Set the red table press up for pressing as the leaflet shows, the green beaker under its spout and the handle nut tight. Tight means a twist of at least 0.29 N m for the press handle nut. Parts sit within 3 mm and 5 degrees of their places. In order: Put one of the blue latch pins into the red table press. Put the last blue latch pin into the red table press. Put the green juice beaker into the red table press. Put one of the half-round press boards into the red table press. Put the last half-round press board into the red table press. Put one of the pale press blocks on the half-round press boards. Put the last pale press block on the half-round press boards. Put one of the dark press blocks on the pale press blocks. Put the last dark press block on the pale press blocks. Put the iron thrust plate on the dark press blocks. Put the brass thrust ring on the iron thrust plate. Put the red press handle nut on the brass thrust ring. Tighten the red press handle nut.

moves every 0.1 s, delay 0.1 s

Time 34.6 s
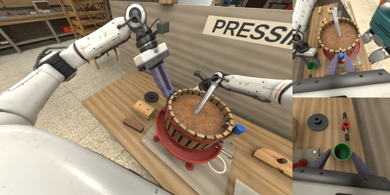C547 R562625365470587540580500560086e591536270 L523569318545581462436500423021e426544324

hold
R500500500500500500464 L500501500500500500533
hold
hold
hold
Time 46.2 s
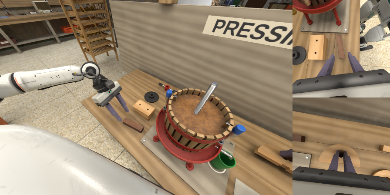C547 R645615275517596520578500437017e630535188 L470614322536591481453500412054e382548296

R472456514
R472456516
R472458516
R471458517
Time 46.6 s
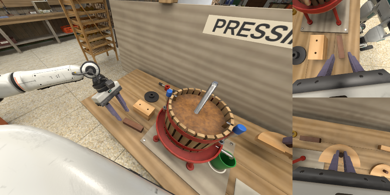C547 R633595282516597521577501437017e631529193 L470614322536591481453500412054e382547296

R470459517
R468461518
R467462519
R466464519
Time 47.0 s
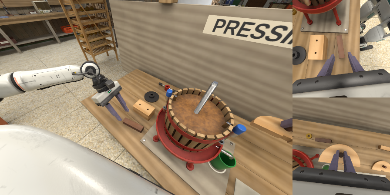C547 R619577289516597520577500437017e630520204 L470614322536592481453500412054e382547296

R463466519e488472529
R461468520
R460472520
R457476520
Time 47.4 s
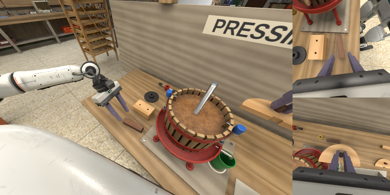C547 R603562298516597520577500437017e625509217 L470614322536592481453500412054e382548296

R455481520
R452486518
R450492517e474482531
R449497516
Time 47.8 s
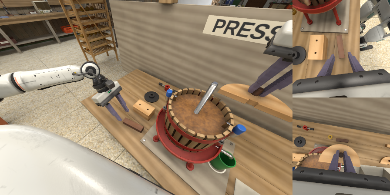C547 R583554306516597520577500437017e615501232 L470614322536592481453500412054e382548296

R450502513
R452507509
R460509502
R471510493500500500500
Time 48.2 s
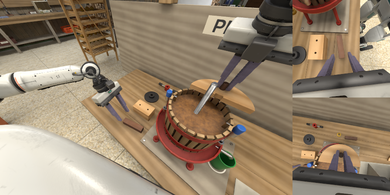C547 R561554312516597520577500437017e603495245 L470614322536592481453500412054e382548296

R484507491
R494502495
hold
R500500500
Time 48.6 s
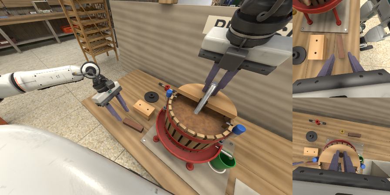C547 R553558309516597520577500437017e600495248 L470614322536591481453500412054e382548296

hold
R500502500
R500506500
R501509500500501500500
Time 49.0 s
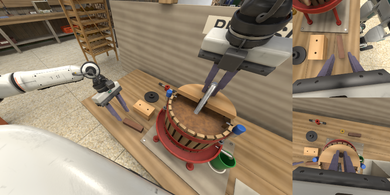C547 R553558309516597520577500437017e600495248 L470614322536591481453500412054e382548296

R501509500
R500509500
R500510500
R500510500
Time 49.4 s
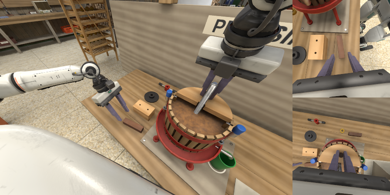C547 R553563309516597520577500436017e600496249 L470614322536591481453500412054e382548296

R500509500
R500509500
R500509500
R500507500
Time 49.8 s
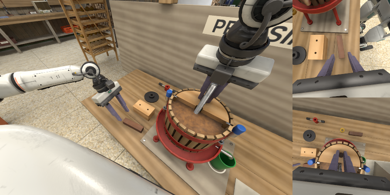C547 R553567309516597520577500436017e601498249 L470614322536591481453500412054e382548296

hold
hold
R500501500500500500527
hold
hold
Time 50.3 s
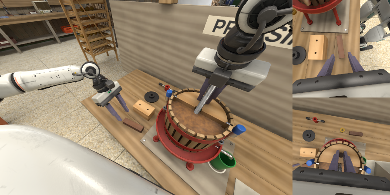C547 R553568309517597520577500436017e601499250 L470614322536591481453500412054e382548296

hold
hold
hold
R500498499
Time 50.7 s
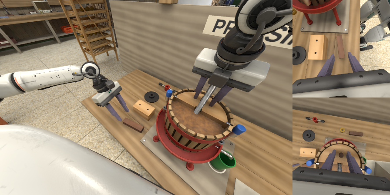C547 R553569309517597520577500436044e601499250 L470614322536591481453500412054e382548296

R498487497
R499476495500501500500e496487492
R513474497501505499500
R530478499501511499500
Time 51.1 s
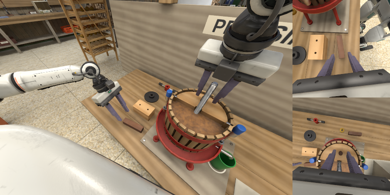C547 R553562308517596520576500435044e600496248 L470614322536591481453500412054e382547296

R542486500501515499500
R549493499501517498500
R550498496501518498500
R548502493502518498500
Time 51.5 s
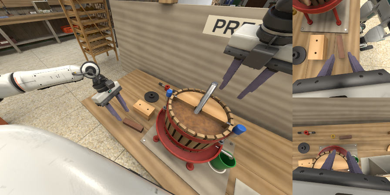C547 R572556308523596517559500419044e606495241 L470614322536591481453500412054e382548296

R546505490501519497500
R544507488501519497500
R542509485501518497500e512504483
R540511483501518497500e511504483
